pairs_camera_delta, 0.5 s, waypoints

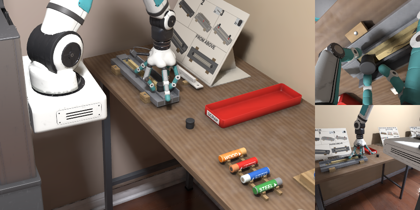R 12 -70 1861, -2 86 51, 87 -24 43, 45, tips 0 -30 147, 113 -37 129, 18 25 146, -18 25 146, -109 -35 132. Camera 1812, 2 -86 -51

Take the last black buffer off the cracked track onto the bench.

position x=+0 y=+0 z=+0 grip=-36 thumb thumb_x=+0 thumb_y=+14 thumb_z=-2 index index_x=-1 index_y=+1 index_z=+1 middle middle_x=-9 middle_y=-12 middle_z=-1 ring ring_x=+9 ring_y=-12 ring_z=-1 little little_x=-4 little_y=-1 little_z=-4
